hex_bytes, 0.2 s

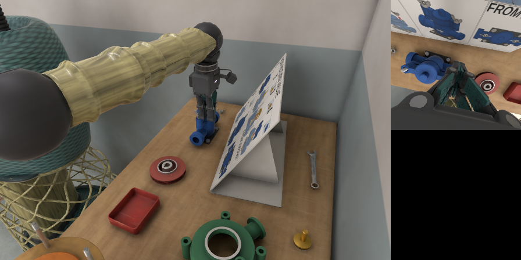R 18 434 697, 0 100 1, -42 1 -91, 0. Camera 569, -2 58 82, 100 4 0

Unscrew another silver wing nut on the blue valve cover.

8096D17FD8008007FFFFB
